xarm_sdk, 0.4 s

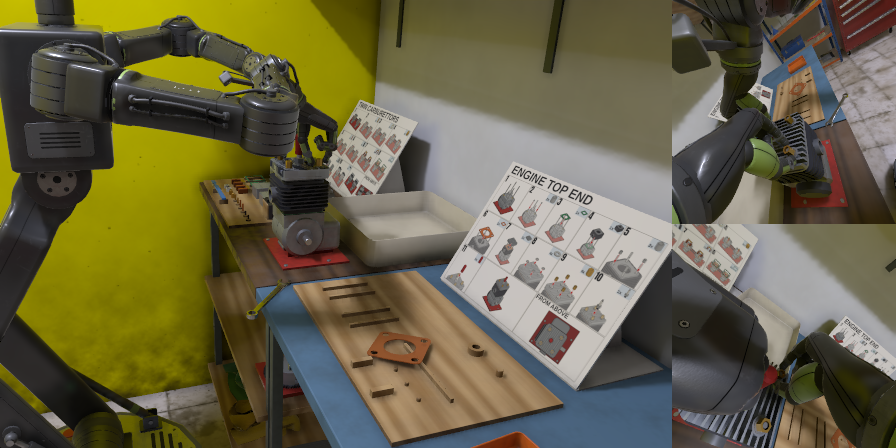R 529 -31 241, 7 5 -100, 100 1 8, 7, tips 15 31 124, 15 64 125, 6 43 74, -10 40 66, -22 39 60. L 461 41 241, 0 -19 -98, -28 94 -18, 8, tips 16 -31 125, 16 -63 125, 6 -44 66, -10 -42 59, -22 -41 53. Base. Camera 112 -1225 559, 34 87 -35, 94 -35 4
right.set_servo_cartesian([529.2, -31.2, 240.5, 175.7, -3.0, 90.6])
right.set_gripper_position(66)
right.move_thumb(14.6, 31.0, 124.1)
right.move_index(15.4, 63.9, 125.2)
right.move_middle(6.2, 43.2, 74.1)
right.move_ring(-9.9, 39.9, 65.8)
right.move_little(-21.5, 38.8, 59.6)
left.set_servo_cartesian([460.7, 41.3, 241.4, -169.7, -2.8, -164.2])
left.set_gripper_position(66)
left.move_thumb(15.8, -30.7, 124.6)
left.move_index(15.6, -62.5, 125.2)
left.move_middle(6.4, -43.8, 65.9)
left.move_ring(-9.8, -42.2, 58.6)
left.move_little(-22.0, -40.9, 52.9)
base.move(0.0, 0.0, 0.0)

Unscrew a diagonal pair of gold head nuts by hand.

right.set_servo_cartesian([529.5, -31.5, 240.4, 175.8, -3.1, 88.4])
right.set_gripper_position(12)
right.move_thumb(14.6, 35.1, 124.2)
right.move_index(15.4, 59.9, 125.2)
right.move_middle(6.4, 43.2, 73.9)
right.move_ring(-9.9, 39.8, 65.6)
right.move_little(-21.1, 39.0, 59.4)
left.set_servo_cartesian([460.7, 40.9, 240.6, -169.6, -2.8, -169.5])
left.set_gripper_position(0)
left.move_thumb(14.8, -36.7, 124.6)
left.move_index(15.7, -57.5, 125.5)
left.move_middle(6.4, -43.8, 73.9)
left.move_ring(-9.8, -40.2, 65.6)
left.move_little(-21.0, -38.9, 59.9)
